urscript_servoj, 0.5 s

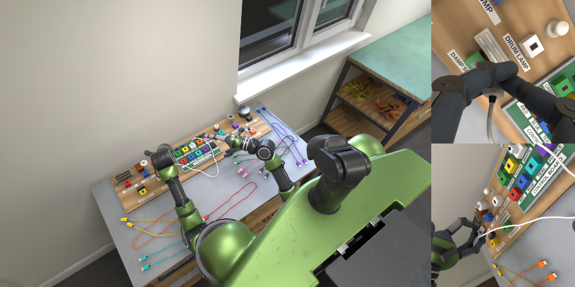R joints -7 -3 136 40 -49 143, 562 -70 1024, 69 37 -62, -44 -46 -77, 126, tips 0 -75 145, 12 74 146, -12 74 146. L joints -4 23 106 16 -80 145, 671 168 933, 28 10 -96, 77 -62 16, 0, tips 0 5 142, 12 5 142, -12 -19 148. Torso joints 537. Base. Camera -52 329 1995, 51 -33 -79, -56 -83 -2
servoj([-0.1165, -0.0451, 2.3693, 0.6971, -0.8607, 2.4967]) # right
rq_move(0) # right
set_thumb([0.000, -0.075, 0.145]) # right
set_index([0.012, 0.074, 0.146]) # right
set_middle([-0.012, 0.074, 0.146]) # right
servoj([-0.0663, 0.4099, 1.8417, 0.2831, -1.4026, 2.5290]) # left
rq_move(255) # left
set_thumb([0.000, 0.005, 0.142]) # left
set_index([0.012, 0.005, 0.142]) # left
set_middle([-0.012, -0.019, 0.148]) # left
set_torso([0.537])
set_base([0.000, 0.000, 0.0000])

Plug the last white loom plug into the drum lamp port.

servoj([-0.1166, -0.0445, 2.3683, 0.6969, -0.8604, 2.4966]) # right
set_middle([-0.012, 0.074, 0.147]) # right
servoj([-0.2254, 0.1299, 2.0970, -0.0300, -1.3024, 2.3409]) # left
set_thumb([0.000, -0.008, 0.135]) # left
set_index([0.012, 0.010, 0.139]) # left
set_middle([-0.012, 0.002, 0.140]) # left
set_base([0.000, 0.000, 0.0001])
